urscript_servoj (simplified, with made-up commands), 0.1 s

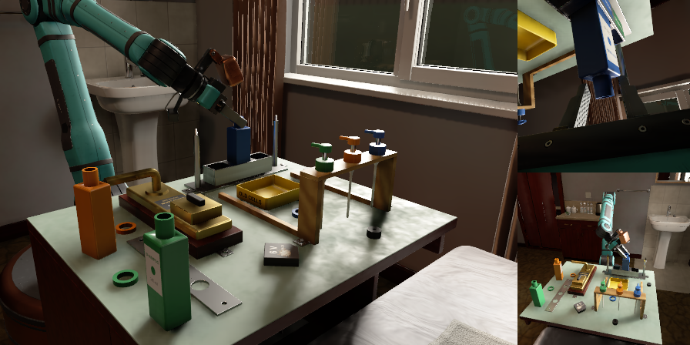R joints -5 -25 133 55 59 -89, 450 188 149, 28 73 -63, -93 36 0, 40. Camera 1263 -513 386, -68 65 -33, 69 73 1
servoj([-0.0793, -0.4326, 2.3225, 0.9637, 1.0297, -1.5618])
rq_move(162)

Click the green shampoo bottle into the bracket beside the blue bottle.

servoj([-0.0581, -0.4350, 2.2754, 0.9408, 1.0747, -1.5292])
